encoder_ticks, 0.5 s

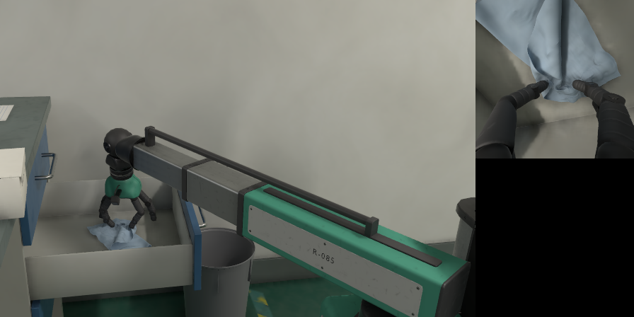R joints 54 154 169 -7 -83 -42, 514 -691 443, -3 -17 -98, 98 -20 0, 38, tips 19 -18 147, 18 36 147, -18 72 147, -18 -71 147. Torso joints 355. Camera 459 675 1180, -17 -91 -38, -99 16 4
2662,154,169,1964,1100,1573,38,19,-18,147,18,36,147,-18,72,147,-18,-71,147,355

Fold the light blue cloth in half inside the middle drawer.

2664,154,170,1971,1097,1571,36,19,-17,146,18,34,148,-18,72,146,-18,-71,147,347
